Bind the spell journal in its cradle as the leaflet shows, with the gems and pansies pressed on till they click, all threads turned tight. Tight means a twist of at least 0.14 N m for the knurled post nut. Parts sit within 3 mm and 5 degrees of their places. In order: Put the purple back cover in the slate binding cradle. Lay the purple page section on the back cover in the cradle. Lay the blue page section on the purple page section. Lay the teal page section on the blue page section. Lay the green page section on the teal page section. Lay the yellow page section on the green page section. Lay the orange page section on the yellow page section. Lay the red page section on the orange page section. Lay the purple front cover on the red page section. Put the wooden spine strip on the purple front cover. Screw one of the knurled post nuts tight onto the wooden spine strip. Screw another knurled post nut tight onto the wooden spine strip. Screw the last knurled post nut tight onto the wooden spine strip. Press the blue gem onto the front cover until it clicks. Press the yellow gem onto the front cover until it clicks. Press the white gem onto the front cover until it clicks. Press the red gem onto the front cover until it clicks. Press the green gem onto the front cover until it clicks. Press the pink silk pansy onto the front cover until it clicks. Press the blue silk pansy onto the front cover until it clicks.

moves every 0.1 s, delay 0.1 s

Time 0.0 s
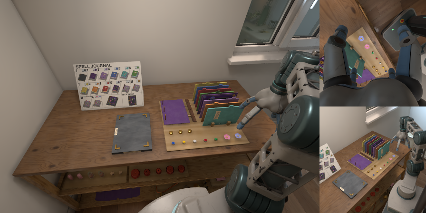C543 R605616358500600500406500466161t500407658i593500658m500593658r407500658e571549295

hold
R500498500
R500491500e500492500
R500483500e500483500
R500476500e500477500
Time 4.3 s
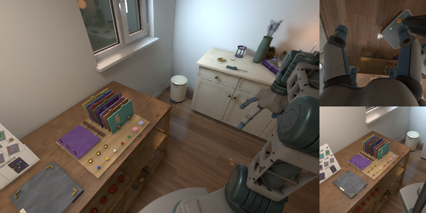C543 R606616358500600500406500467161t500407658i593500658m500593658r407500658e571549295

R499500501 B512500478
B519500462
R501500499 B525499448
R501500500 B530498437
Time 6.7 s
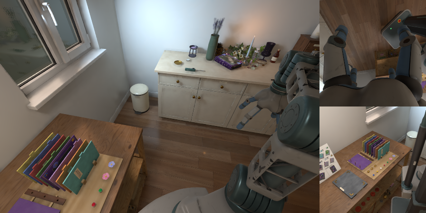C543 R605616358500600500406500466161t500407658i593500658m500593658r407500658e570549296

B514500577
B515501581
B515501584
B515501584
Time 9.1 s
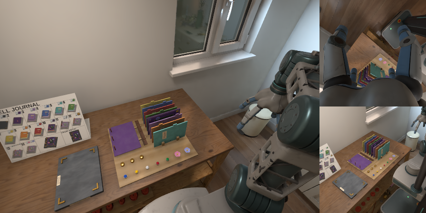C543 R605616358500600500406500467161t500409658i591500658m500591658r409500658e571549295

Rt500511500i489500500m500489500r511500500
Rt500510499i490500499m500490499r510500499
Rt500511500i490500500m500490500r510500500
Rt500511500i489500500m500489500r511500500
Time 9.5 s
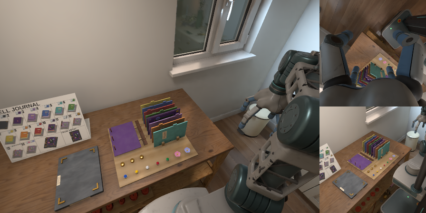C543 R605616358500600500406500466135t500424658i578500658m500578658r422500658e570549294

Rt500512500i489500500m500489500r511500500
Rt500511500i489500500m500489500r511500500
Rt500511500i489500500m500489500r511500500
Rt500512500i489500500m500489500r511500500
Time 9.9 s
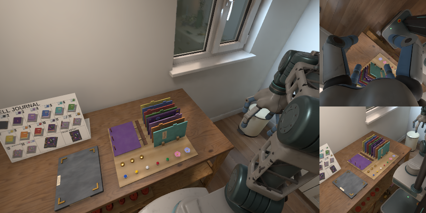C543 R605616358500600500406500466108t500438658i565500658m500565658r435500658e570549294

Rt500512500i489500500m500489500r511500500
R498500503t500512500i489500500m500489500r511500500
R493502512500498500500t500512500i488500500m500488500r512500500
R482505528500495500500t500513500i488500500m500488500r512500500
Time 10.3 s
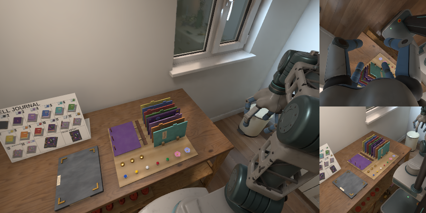C543 R604617360500600500406500466077t500454658i551500658m500551658r449500658e570549296

R467509546500492500500t500513500i487500500m500487500r513500500
R450513561500490500500t500513500i487500500m500487500r513500500
R430518571500487500500t500506499i487500499m500487499r513500499
R408523576500485500500t500506499i488500499m500488499r512500499e478510562
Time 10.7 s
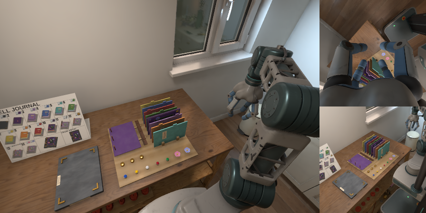C543 R584622383500600499412500453047t500469658i536500658m500535658r465500658e567551313

R385528574501483500500t500505499i493500498m500493498r507500498e465514566
R364533565501481500500t500514495i483500493m500483493r517500493e448518566
R346538548501480500500t500503499i493500498m500493498r507500498e432521560
R335542527501480500500t500509496i482500493m500482493r518500493e421524550
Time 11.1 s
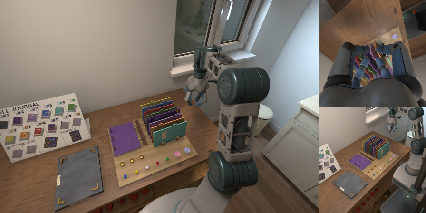C543 R539633407500600499425499434025t500479655i523500654m500523654r477500654e554555334

R333544503502481501500t500497502i502500502m500502502r498500502e414526536
R340545481502481501500t500505498i493500497m500493497r507500497e411527521
R354543463501483501500t500492503i511500505m500512505r489500505e415528508
R373540452501485501500e423527497
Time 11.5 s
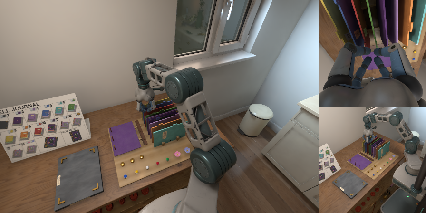C543 R473651406501600499445500416017t500481654i517500653m500517653r483500653e520567351

R397535449501487502500t500493503e436522490
R422528453501489502500i505500502r495500502e451518487
R448519463501493501500e467513487
R472511478500496501500
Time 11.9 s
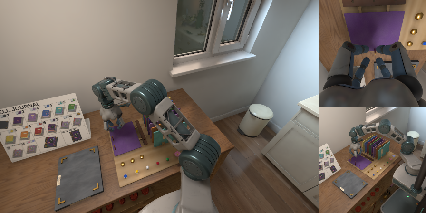C543 R434665387501600500460500408035t500473657i526500657m500527657r474500657e492577349

R490504492
hold
R501500500
hold
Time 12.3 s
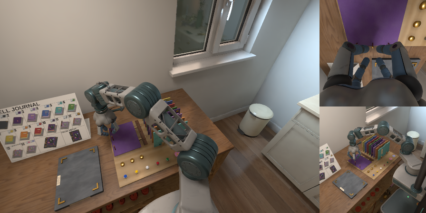C543 R429666383500600500462500407035t500473657i527500657m500527657r473500657e487578347

hold
R500506500
R500515500
R500523500501500500500
R500525500
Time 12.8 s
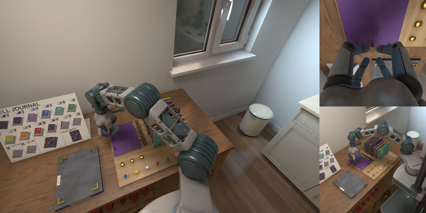C543 R429670383500600500462500407035t500473657i527500657m500527657r473500657e486580347

R500524500
R500524500
R500521500
R499516500
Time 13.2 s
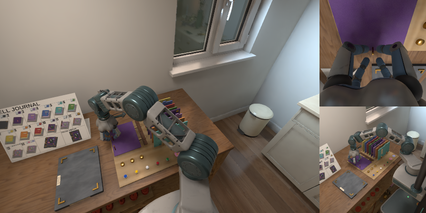C543 R429679383500600500462500407035t500473657i527500657m500527657r473500657e484584348

R500509500
hold
hold
Rt500501500i499500500r501500500
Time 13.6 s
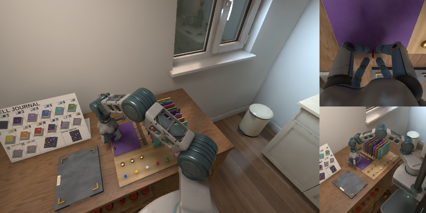C543 R429684383500600500462500407035t500473657i527500657m500527657r473500657e483586349

R500500500t500505500i496500500m500496500r504500500
hold
Rt500505500i496500500r504500500
Rt500505500i496500500m500496500r505500500
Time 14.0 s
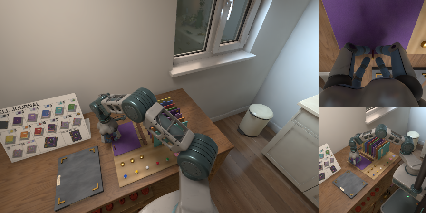C543 R429684383500600501462500407027t500478657i523500657m500524657r477500657e483586349

Rt500505500i496500500
Rt500505500i496500500m500496500r505500500
Rt500505500i496500500m500496500r505500500
Rt500505500i496500500m500496500r505500500
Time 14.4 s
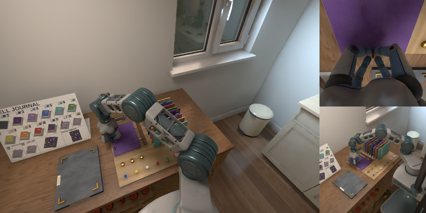C543 R429684383500600501462500407018t500483657i519500657m500520657r481500657e483586349

Rt500505500i496500500m500496500r505500500
Rt500505500i495500500m500496500r505500500
Rt500505500i495500500m500496500r505500500
Rt500501500i495500500m500496500r505500500
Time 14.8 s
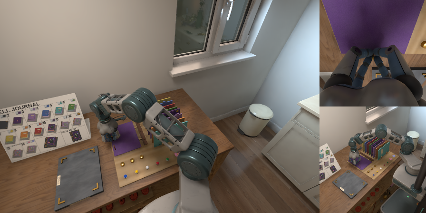C543 R429684383500600501462500407007t500489658i514500657m500515657r487500658e483586349

Ri495500500m500496501r506500500
Ri494500499m500496500r507500499
Ri494500499m500495500r504500499
Rt500501499i498500499m500498499
Rt500511494i483500490m500484491r518500489
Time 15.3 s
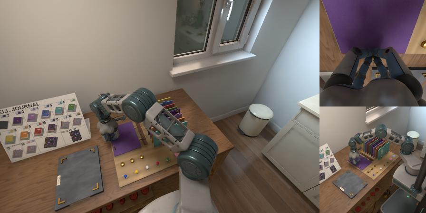C543 R429684383500600501462500407004t500489658i511500659m500512658r490500659e483586349

Rt500519488i471500480m500473481r530500479
hold
R500497500500500499500t500516490
R499485500501500496500m500475483
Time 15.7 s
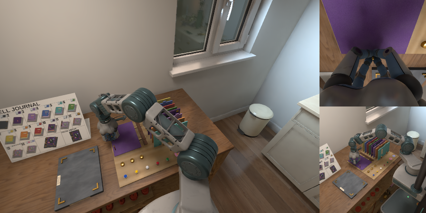C543 R429684383500600500462501407000t500491656i510500658m500510657r491500658e483586349

R497475498503500494500
R490474490503500494500t500517490i471500480m500473482r530500479
R483481480502500495500t500519487i468500476m500470478r533500475
R473489469t500521486i465500473m500467475r536500472
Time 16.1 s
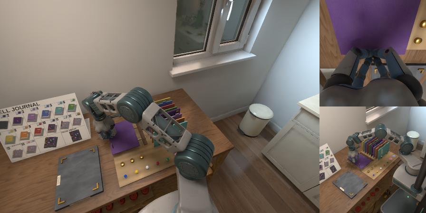C543 R425675379507600503463506407000t500491656i510500658m500510657r491500658e478582344

R467496461t500523485i464500471m500466473r537500470e477505481
R463499458t500522485e475507480
R463500458e474508480
R463499458e472508480
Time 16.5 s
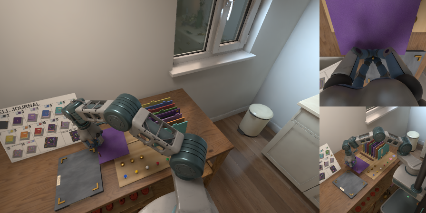C543 R411674363508600504463507408000t500492656i510500658m500510657r492500658e469585336

R464499458e473508479
R463498459e472510479
R463499459
R464499458
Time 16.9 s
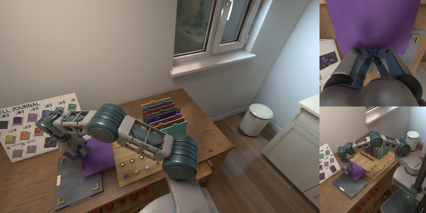C543 R398673348509600504463507408000t500492656i510500658m500510657r492500658e460587329

R464500459
R466500461
R471503466
R482509478
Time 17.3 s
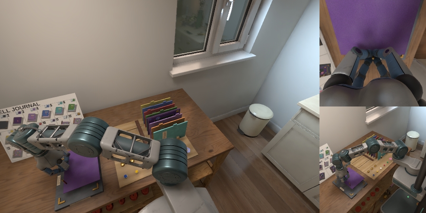C543 R383674331509600504463507407000t500492656i510500658m500510657r492500658e448592320

R491512490
R498511498
R499507500
hold
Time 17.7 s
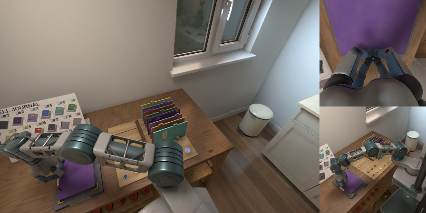C543 R379678327509600504463507408000t500492656i510500658m500510657r492500658e443596316

hold
hold
R501500500
R501504501501500500500
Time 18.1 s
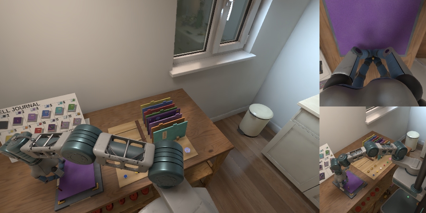C543 R379679327508600504463507408000t500492656i510500658m500510657r492500658e443596316

R500507502502500501500
R500507501502500501500i463500470
R500505500502500500500
R500504500
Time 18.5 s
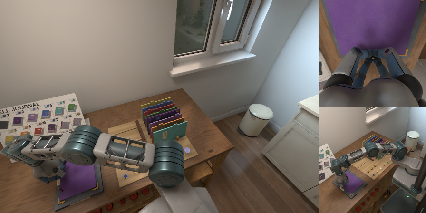C543 R379681328507600506463508408000t500492656i510500658m500510657r492500658e443597315

R501503500
R502501501
R503500501499500500500
R502500500498500499500
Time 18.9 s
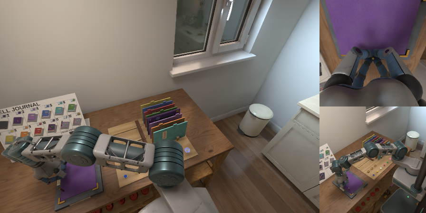C543 R380683328507600507462509408000t500492656i510500658m500510657r492500658e443597315

R501501499497500499500e499506505
R500501498497500498500e501508504
R501501498497500498500e499506504
R500501498
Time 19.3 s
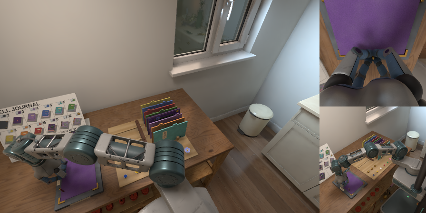C543 R380683327509600502462506408000t500492656i510500657m500510657r492500658e443599317

hold
R500501499499500500500
R499501499
R500501500501500500500
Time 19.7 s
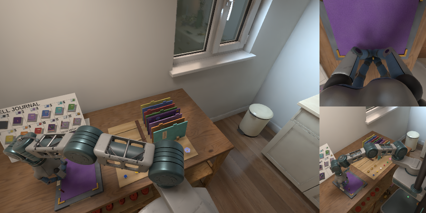C543 R380683327509600501462505407000t500492656i510500658m500510657r492500658e443600317

hold
R501500501502500501500
R501501501
R500501501
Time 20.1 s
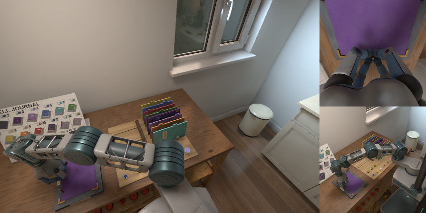C543 R380684327508600503463506407000t500492656i510500657m500510657r492500658e443599317

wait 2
Rt500511494i479500487m500482489r520500488
Rt500501500i499500500m500500501r500500501
Rt500498500i502500500m500502500r498500500
Rt500496499i504500499m500504499r496500499
Rt500490500i510500499m500509499r489500499
Rt500489501i510500499m500510500r488500499
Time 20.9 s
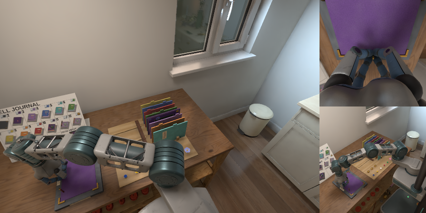C543 R380684327509600503462506408006t500488656i513500658m500513657r488500658e443600317

Rt500493501i507500500m500506501r492500500
Ri502500500r497500500
R500493500
R500480500
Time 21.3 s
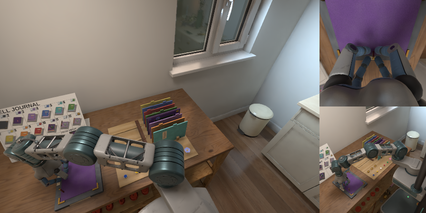C543 R380684327509600503462506408022t500479657i521500657m500521657r479500657e443599317

R507471503500503501500t500502499i497500498m500496498r504500498
R520471509500508501500t500507497i489500495m500489495r512500495
R536475518499515502500t500503499i495500498m500495498r505500498
R548478525498522503500t500507497i489500495m500489495r511500495
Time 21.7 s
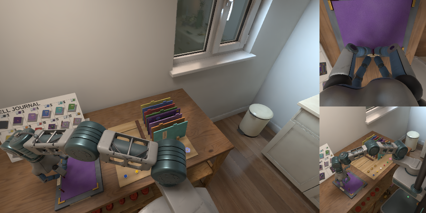C543 R385673330507600503455506411013t500483655i515500655m500515655r485500655e452590320

R555480528498525503500t500496502i506500503m500505503r495500503e557471525
R558481528498526503500t500501499i498500499m500497499r503500499e557474522
R558482528498526502500t500496503i507500504m500507504r493500504
R559482529497527503500m500505502r495500502
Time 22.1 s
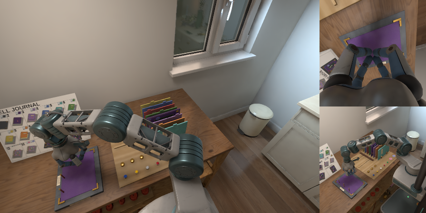C543 R407665341502600500427501432011t500484655i514500655m500513655r487500655e476578329

R558482529497527503500t500497502
R559481529498527503500i502500501
R558481528498526503500
R558481528498526503500
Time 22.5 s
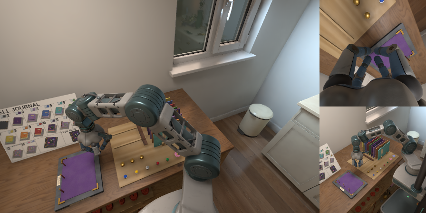C543 R431658353496600497407496464019t500481658i519500657m500519657r481500657e500567332

R558482529498526502500
R558482529498526502500
R558482528498526503500
R558482528498526503500e547491495
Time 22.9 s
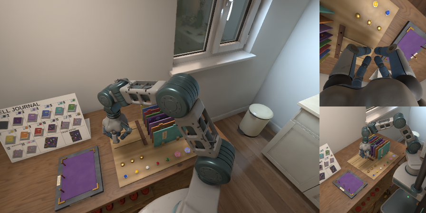C543 R451651363491600497400491496019t500481658i519500657m500519657r481500657e516561332

R557484528498523502500
R556488529499519502500
R555495530499514501500
R554501530499509501500
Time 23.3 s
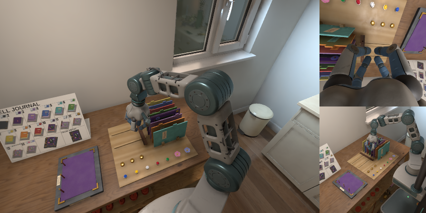C543 R475644375486599499405487529019t500481658i519500657m500519657r481500657e534557330

R553506531499505500500
R553508531500502500500
R553510531
R553511531
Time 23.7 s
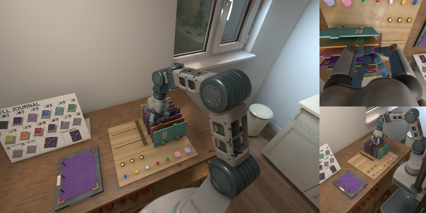C543 R500647389485599499408486538019t500481658i519500657m500519657r481500657e546557333

R550510530e518511514
R547509528
R541508523
R533507519
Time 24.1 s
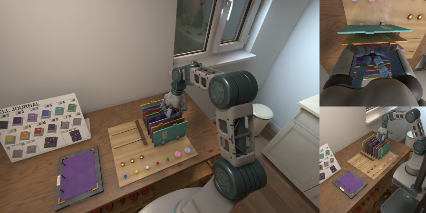C543 R518650400485599499408486537019t500481658i519500657m500519657r481500657e551561338

R523505514
R515503509
R508501505
hold
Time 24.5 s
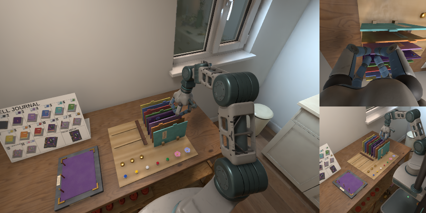C543 R529652406485599499408486537019t500481658i519500657m500519657r481500657e555563341

hold
hold
hold
hold
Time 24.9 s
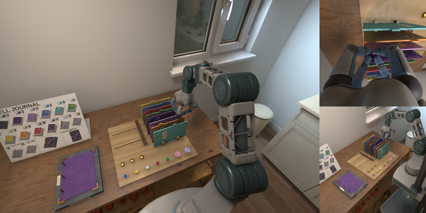C543 R530652407485599499408487537019t500481658i519500657m500519657r481500657e556563342

R499509500
R499518500
R499519501
R499513501
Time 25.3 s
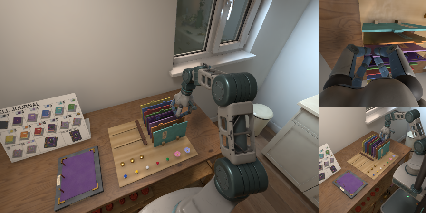C543 R529657406485599499408487537019t500481658i519500657m500519657r481500657e555564343

R499506500
hold
hold
Rt500505500i495500500m500495500r504500500
hold
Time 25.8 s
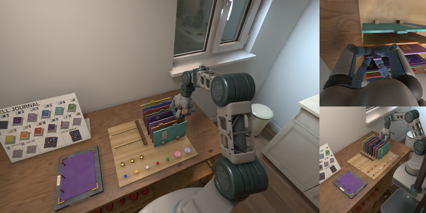C543 R529659407485599500408487537018t500482658i518500657m500518657r482500657e555565344

Rt500505500i495500500r505500500
Rt500506500i495500500r505500500
Rt500502499i498500499m500498499r501500499
R500501500t500510494i485500491m500484491r515500491
Rt500518488i472500481m500471481r528500481
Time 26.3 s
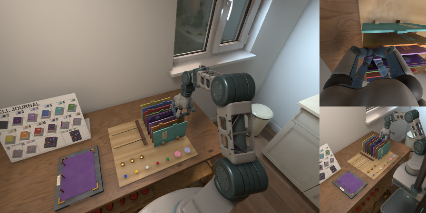C543 R529659407485599500408487537011t500486658i514500658m500516658r485500658e555565344

Rt500524484i465500474m500464473r535500474
Rt500522485i467500475m500466474
Rm500466475
hold
